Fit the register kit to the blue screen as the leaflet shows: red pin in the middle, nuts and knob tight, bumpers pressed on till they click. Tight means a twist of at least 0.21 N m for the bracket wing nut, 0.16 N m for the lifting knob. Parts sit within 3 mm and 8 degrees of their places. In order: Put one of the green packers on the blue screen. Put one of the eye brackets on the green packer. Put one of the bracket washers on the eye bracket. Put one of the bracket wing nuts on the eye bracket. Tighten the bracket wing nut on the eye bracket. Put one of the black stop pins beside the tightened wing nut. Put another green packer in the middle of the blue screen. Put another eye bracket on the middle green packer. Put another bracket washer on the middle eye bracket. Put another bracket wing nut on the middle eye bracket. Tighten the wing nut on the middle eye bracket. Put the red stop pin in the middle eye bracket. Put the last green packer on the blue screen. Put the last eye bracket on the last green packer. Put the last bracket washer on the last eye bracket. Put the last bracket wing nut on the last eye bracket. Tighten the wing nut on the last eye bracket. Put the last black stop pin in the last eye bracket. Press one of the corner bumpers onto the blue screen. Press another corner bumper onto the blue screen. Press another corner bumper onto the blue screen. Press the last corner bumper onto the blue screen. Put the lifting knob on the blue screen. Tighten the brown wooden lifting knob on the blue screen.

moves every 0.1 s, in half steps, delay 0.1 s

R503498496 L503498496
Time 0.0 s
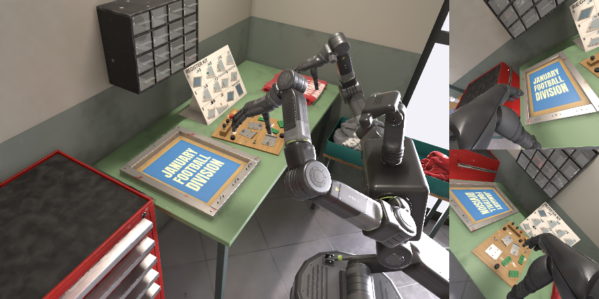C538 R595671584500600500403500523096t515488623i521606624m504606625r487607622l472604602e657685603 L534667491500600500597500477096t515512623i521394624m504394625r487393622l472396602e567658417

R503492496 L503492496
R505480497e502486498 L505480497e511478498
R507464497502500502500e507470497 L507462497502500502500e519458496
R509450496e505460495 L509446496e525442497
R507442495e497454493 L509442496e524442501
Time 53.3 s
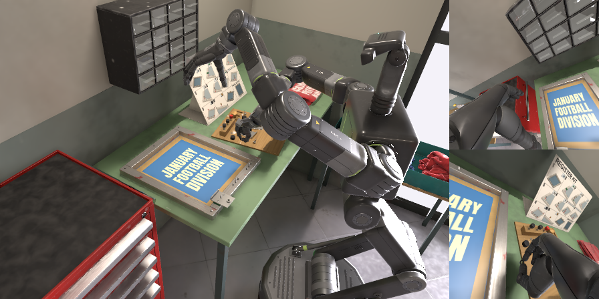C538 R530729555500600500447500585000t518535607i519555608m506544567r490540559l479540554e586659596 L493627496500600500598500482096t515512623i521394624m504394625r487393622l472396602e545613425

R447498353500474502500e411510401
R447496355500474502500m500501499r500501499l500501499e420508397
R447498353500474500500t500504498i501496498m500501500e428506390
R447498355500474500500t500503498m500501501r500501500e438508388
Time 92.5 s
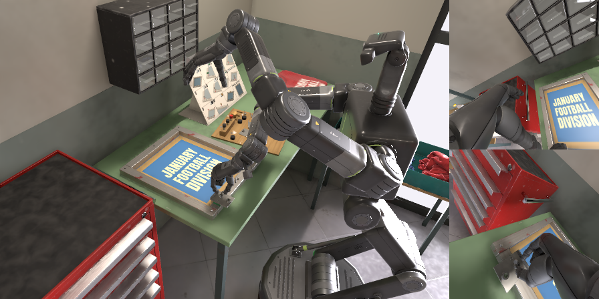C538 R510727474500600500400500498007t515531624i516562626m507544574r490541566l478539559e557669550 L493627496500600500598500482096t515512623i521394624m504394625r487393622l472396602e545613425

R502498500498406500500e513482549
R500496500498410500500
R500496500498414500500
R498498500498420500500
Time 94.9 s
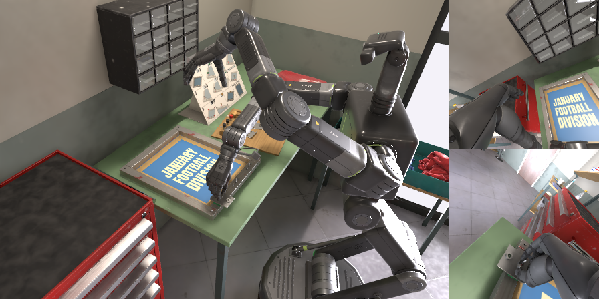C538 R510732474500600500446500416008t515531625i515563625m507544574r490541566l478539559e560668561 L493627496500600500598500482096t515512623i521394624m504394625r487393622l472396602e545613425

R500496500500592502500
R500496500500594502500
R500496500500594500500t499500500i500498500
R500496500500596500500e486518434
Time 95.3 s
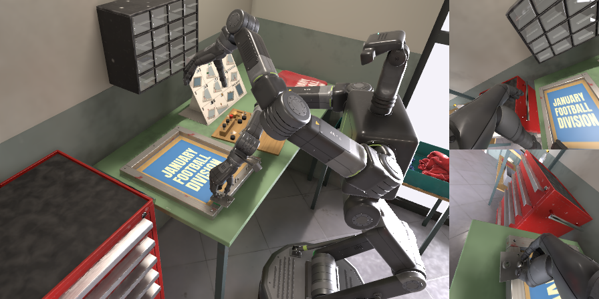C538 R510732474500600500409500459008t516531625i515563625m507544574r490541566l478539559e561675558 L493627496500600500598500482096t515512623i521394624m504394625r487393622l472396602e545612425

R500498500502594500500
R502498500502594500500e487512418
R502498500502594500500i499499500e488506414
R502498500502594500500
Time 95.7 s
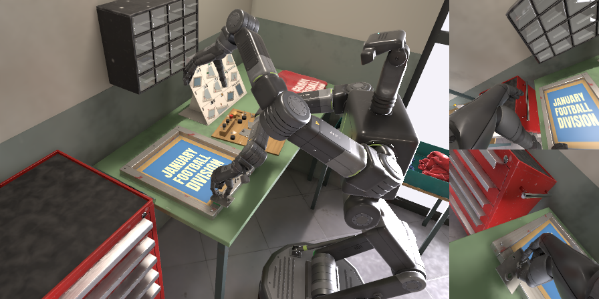C538 R509732474500600499402501520008t514530625i515562625m507544574r490541566l478539559e558678544 L493627496500600500598500482096t515512623i521394624m504394625r487393622l472396602e545612425

R502498500502594500500t501501499e497508410
R504498501500594500500e498496408
R504498501500594500500e499478412
R502498500502592500500e503474411
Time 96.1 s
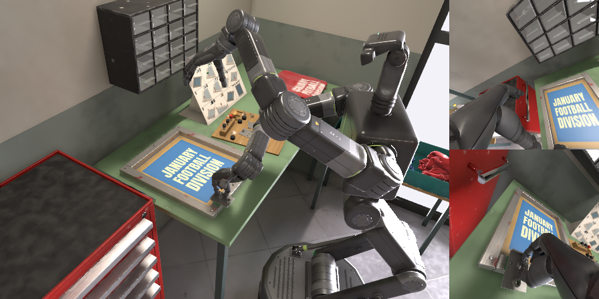C538 R509732473500600499433501574007t514531624i515562626m507544574r490541566l478539559e557679528 L493628496500600500598500482096t515512623i521394624m504394625r487393622l472396602e545613425

R502498500502588500500e509478414
R502498500502560500500t502502500
R502496500500528500500
hold
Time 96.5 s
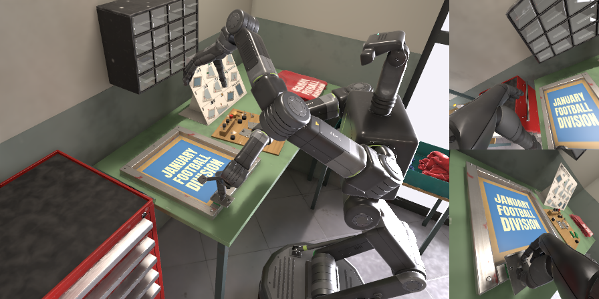C538 R510732473500600500481500598007t514531624i515562626m507544574r490541566l478539559e558675512 L493627496500600500598500482096t515512623i521394624m504394625r487393622l472396602e545613425

Ri499500499
hold
R502494502500490500500t502501500
R502488502500476500500
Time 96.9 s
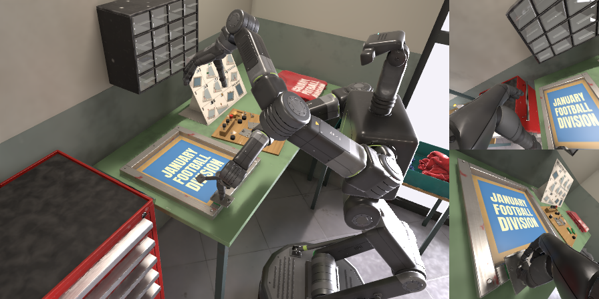C538 R510732473500600500484500599007t515531624i515562625m507544574r490541566l478539559e559675512 L493627496500600500598500482096t515512623i521394624m504394625r487393622l472396602e545613425

R502484502500456502500
R502482502500436502500
R502482502500420500500i500500501e486478575
R502484502500408500500t499500500e488472585
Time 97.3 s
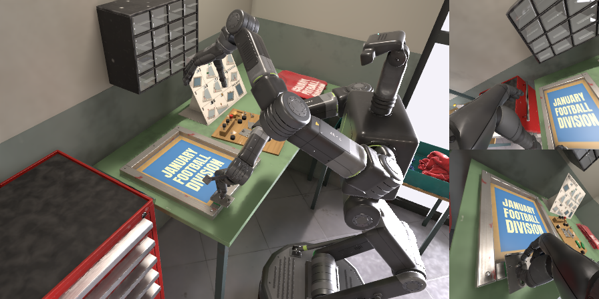C538 R509730473500600500459500591006t516532624i515562625m507544574r490541566l478539559e557674519 L493627496500600500598500482096t515512623i521394624m504394625r487393622l472396602e545613425

R504488503500404500500t499499500e493478590
R504494503500402500500e502500594
R502496500498404498500
R502498500498404500500
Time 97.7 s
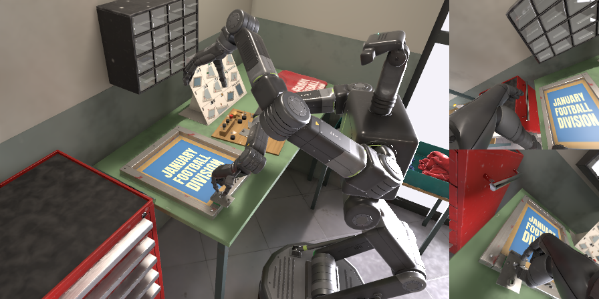C538 R509728473500600500413499550007t516531624i515563626m507544574r490541566l478539559e555670536 L493627496500600500598500482096t515512623i521394624m504394625r487393622l472396602e545613425

R502496500498404500500
R502498502500404500500e515482578
R502496502500404500500
R502498500498404500500
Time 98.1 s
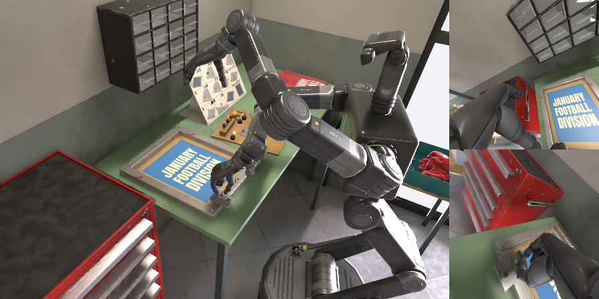C538 R510728474500600501401500488007t516531624i515563626m507544574r490541566l478539559e558669552 L493627496500600500598500482096t515512623i521394624m504394625r487393622l472396602e545613425

R502498500498408500500
R500498502498412500500e507482528
R498496500498418500500
R498496500498422500500
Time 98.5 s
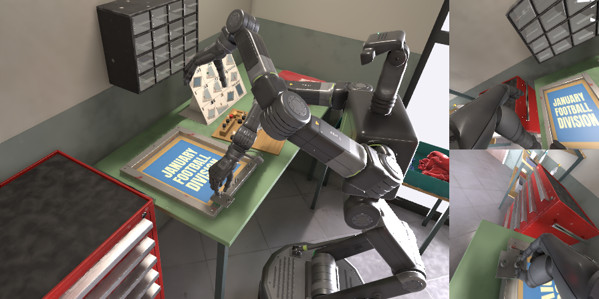C538 R510728474500600501426501432007t515531624i515563626m507544574r490541566l478539559e560666561 L493627496500600500598500482096t515512623i521394624m504394625r487393622l472396602e545613425

R500496498498422500500
R502498498498418500500i500500499
R502500498498414500500
R502500500500408500500i500500499
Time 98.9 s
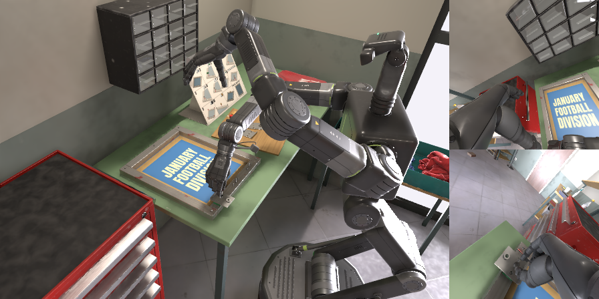C538 R509727474500600500469500405007t515531624i515563626m507544574r490541566l478539559e560668559 L493627496500600500598500482096t515512623i521394624m504394625r487393622l472396602e545613425

R502500498500404500500
R502502498500412500500i500499500
R502510498500426500500
R504516501500454502500e491498439
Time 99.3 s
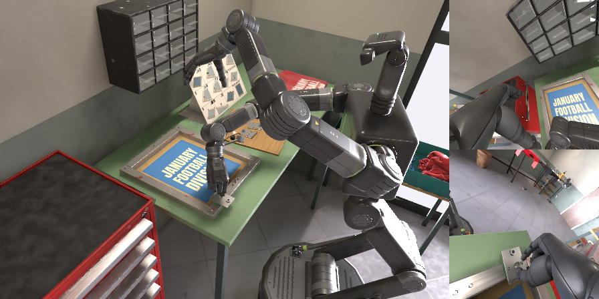C538 R509728474501600500529500404007t516531624i515563625m507544574r490541566l478539559e557673545 L493627496500600500598500482096t515512623i521394624m504394625r487393622l472396602e545613425

R504520501500486502500
R502516502502524502500
R502510502502560500500
R502500502500584500500e515500589
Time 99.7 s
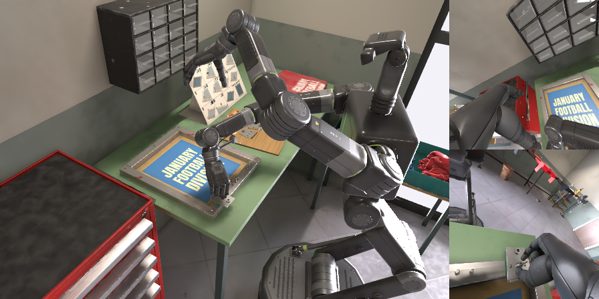C538 R510731473500600500542500409007t516531624i515562625m507544574r490541566l478539559e557674540 L493627496500600500598500482096t515512623i521394624m504394625r487393622l472396602e545612425

R502496502498594500500
R502496500498590502500
R502496500498584502500
R502496500500578500500
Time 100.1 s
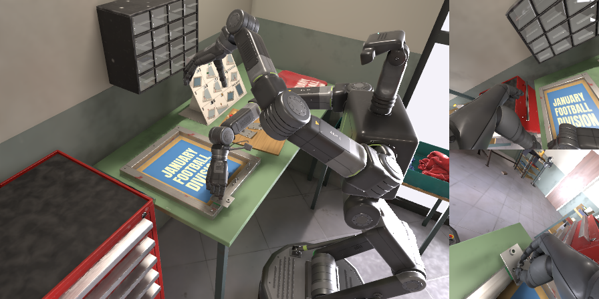C538 R510732474500600500486501401008t515531624i515563625m507544574r490541566l478539559e560673556 L493627496500600500598500482096t515512623i521394624m504394625r487393622l472396602e545612425

R502498500500576500500e504484519
R502498500500578500500i500499500e506518509
R502498500500584500500
R500498500500590500500
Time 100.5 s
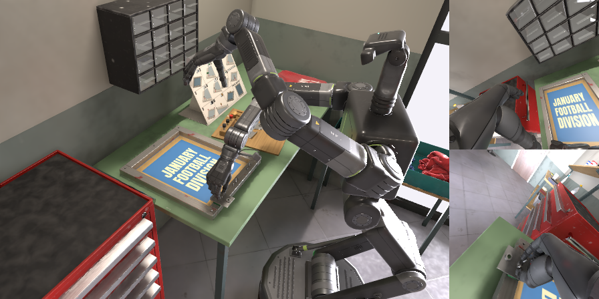C538 R510732474500600501440501420008t515531624i515563625m507544574r490541566l478539559e561670561 L493627496500600500598500482096t515512623i521394624m504394625r487393622l472396602e545612425

R500496500500594502500
R500498500500594502500
R500498500500594502500
R500498500500596500500i499498500
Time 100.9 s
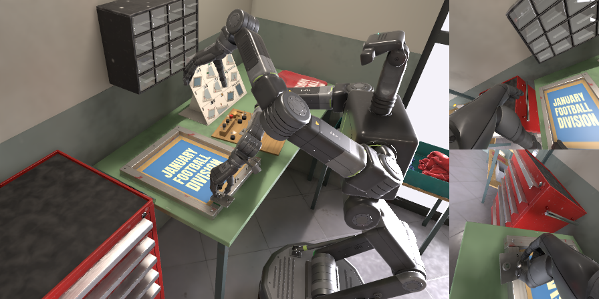C538 R510732474500600500405500468008t515531624i516563625m507544574r490541566l478539559e560675556 L493627496500600500598500482096t515512623i521394624m504394625r487393622l472396602e545613425

R500498500500596500500e487516420
R502498500502594500500t500501500e486504414
R502498500502594500500
R502498500502594500500i499500500e496506407
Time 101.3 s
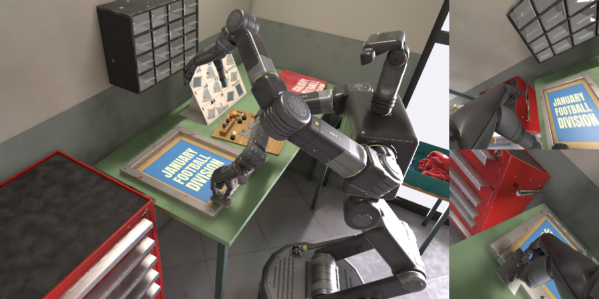C538 R509732473500600499404500529008t515530624i515562626m507544574r490541566l478539559e558679542 L493627496500600500598500482096t515512623i521394624m504394625r487393622l472396602e545613425

R504498501500594498500e498494408
R504498501502594500500t501502500i499501500e499484408
R502498500502594500500e501476409
R502498500502594500500e507478410
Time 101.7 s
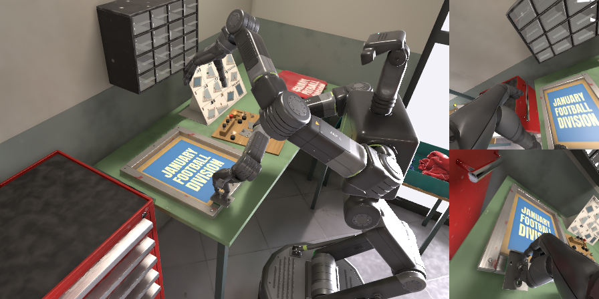C538 R509732473500600500439501579008t514530624i515562626m507544574r490541566l478539559e557678525 L493627496500600500598500482096t515512623i521394624m504394625r487393622l472396602e545612425

R502496502500572500500
R502496502500540500500t502502500
hold
hold
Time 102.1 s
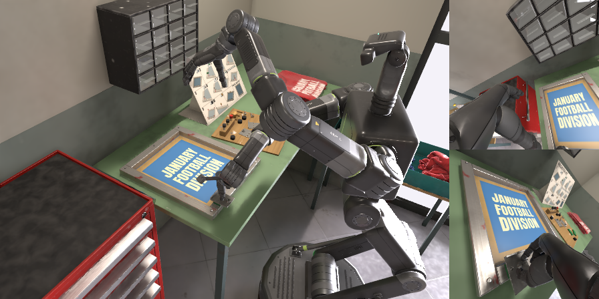C538 R510732473500600500483500599007t514531625i515563626m507544574r490541566l478539559e559676512 L493627495500600500598500482096t515512623i521394624m504394625r487393622l472396602e545613425

hold
Ri499500499
Rt502502499
R502494500500490500500
R502488502500474500500t503502499
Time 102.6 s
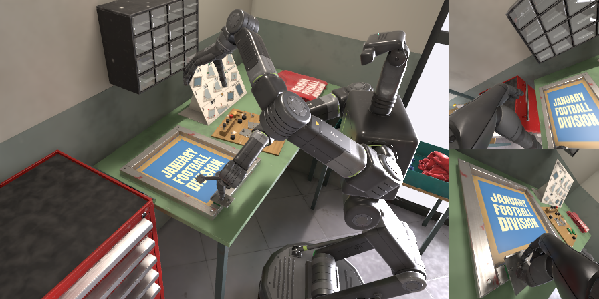C538 R510732473500600500484500599007t514531625i515563625m507544574r490541566l478539559e559676512 L493627496500600500598500482096t515512623i521394624m504394625r487393622l472396602e545613425

R502484502500454502500
R502480502500434502500i499500500e485482566
R502482502498418500500i500500501e485476579
R502484502500408498500e488472585
